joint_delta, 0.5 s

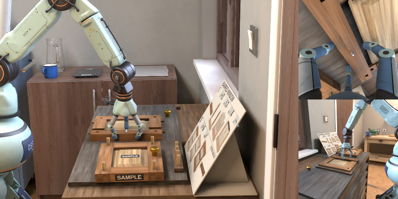R joints 6 31 111 23 33 -57, 438 -1 48, 0 20 -98, 86 50 10, 82, tips 0 -49 147, 42 25 147, -43 25 147. Torso joints 265. Base. Camera 532 -1832 672, 0 97 -26, 100 -1 -2

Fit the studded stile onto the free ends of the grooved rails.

R482505500562508465499t500500500i500500500m501500500 B500500500
